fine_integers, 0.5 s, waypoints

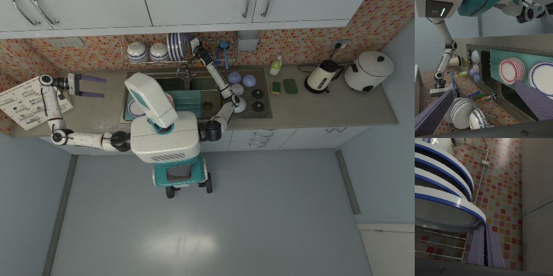R 727 -133 460, 85 51 12, -17 6 98, 2. L 402 362 398, 8 -86 -50, -5 50 -86, 128. Base. Camera -392 -174 1350, 39 -3 -92, -12 -99 -2
72677,-13272,46035,7206,15064,15609,244,40208,36213,39794,-1215,26838,-15412,12800,0,0,0

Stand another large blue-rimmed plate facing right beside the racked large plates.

74020,-13496,42626,8120,15614,15466,2045,40173,36210,39818,-1209,26835,-15418,12800,-12,0,1
